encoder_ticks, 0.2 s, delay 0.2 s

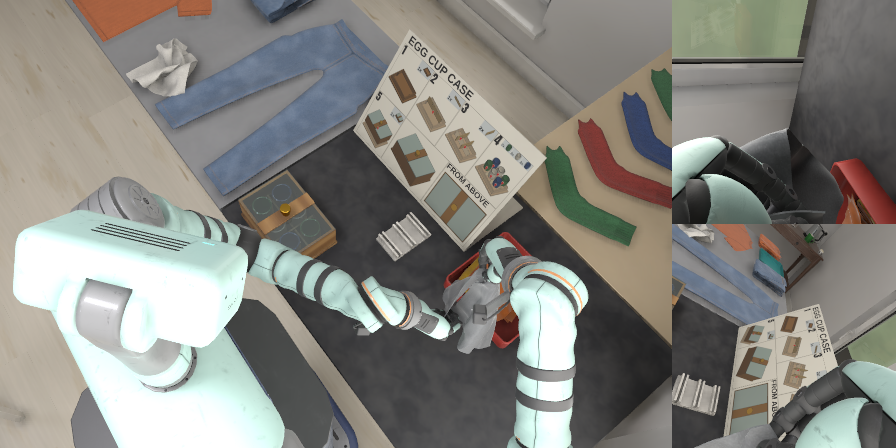R joints 53 38 -24 107 104 -105 29, 471 -96 367, 2 3 -100, 48 88 4, 0, tips 15 36 103, 17 49 105, 3 47 104. L joints 29 4 -51 102 17 -79 1, 430 -84 177, 64 19 -74, -29 96 0, 0, tips 14 -37 103, 18 -46 105, 3 -46 104. Torso joints 340. Base. Camera 87 -229 1228, 24 36 -90, 82 -57 0
2652,2483,1774,3263,3235,852,2380,0,15,36,103,17,49,105,3,47,104,2374,2095,1464,3207,2246,1148,2062,0,14,-37,103,18,-46,105,3,-46,104,340,0,0,2048

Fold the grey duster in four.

2637,2495,1787,3264,3263,851,2358,0,15,49,98,17,38,101,3,43,102,2419,2139,1444,3230,2332,1118,2075,0,15,-50,97,17,-37,101,4,-42,102,341,0,0,2048
